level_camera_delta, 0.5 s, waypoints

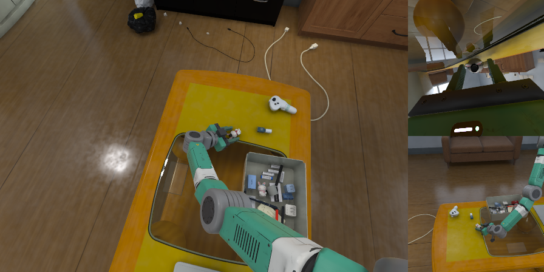R 133 829 381, 78 48 39, -45 0 90, 50. Base. Camera 850, 0 91 41, 100 0 0

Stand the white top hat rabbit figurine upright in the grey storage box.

R501502501500500500496 B500500500
